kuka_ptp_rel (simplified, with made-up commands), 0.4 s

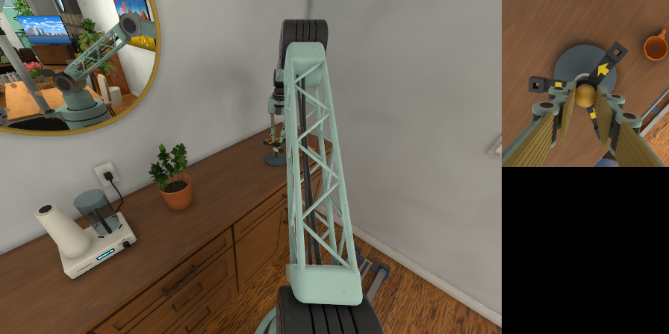R joints 47 55 64 0 61 -166, 703 -726 165, -1 0 -100, -87 -49 0, 28. Torso joints 250. Camera 42 149 778, 56 -56 -61, -70 -71 0

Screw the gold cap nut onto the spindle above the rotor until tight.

PTP_REL {A1 0.01, A2 0.26, A3 0.09, A4 0.03, A5 -0.34, A6 4.21}
GRIP(0.0)
